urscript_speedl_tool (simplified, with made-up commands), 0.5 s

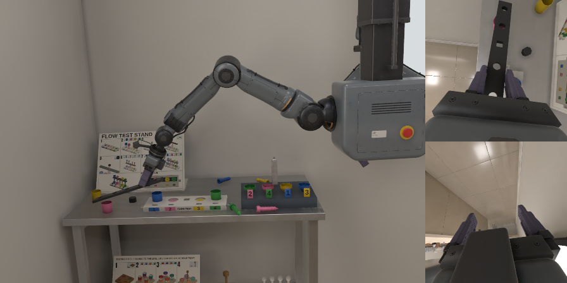R 607 459 1666, 57 81 -10, 16 0 99, 94. L -301 476 1577, -46 88 7, 14 0 99, 41. Camera 606, -1 20 98, 100 5 0

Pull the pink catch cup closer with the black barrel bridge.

right: speedl(in_tool([0.000, 0.000, 0.000, 0.00, 0.00, 0.00]), a=5)
right: rq_move(0)
left: speedl(in_tool([0.129, 0.146, 0.049, -0.09, -0.01, 0.18]), a=5)
left: rq_move(170)
